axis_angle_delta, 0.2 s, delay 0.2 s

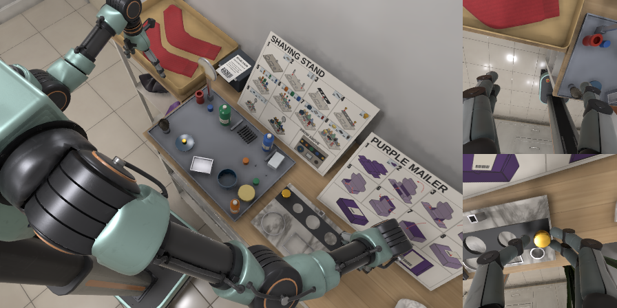R 390 -637 101, 0 0 -100, -29 -96 0, 31, tips 0 -24 145, 12 24 146, -12 23 147. L 491 230 189, 0 0 -100, 0 -100 0, 126, tips 0 75 145, 12 -74 147, -12 -74 147. Base. Camera 94 -440 1032, 33 25 -91, 61 -79 0

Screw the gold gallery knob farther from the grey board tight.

right position: -0.2 0.0 0.0; rotation: 0.00 0.00 1.00 54.8; gripper: 3.1; thumb: 0.0 0.0 0.0; index: 0.0 0.0 0.0; middle: 0.0 0.0 0.0
left position: 0.0 0.0 0.0; rotation: -0.90 -0.43 -0.03 0.1
base: 0.0 0.0 0.0
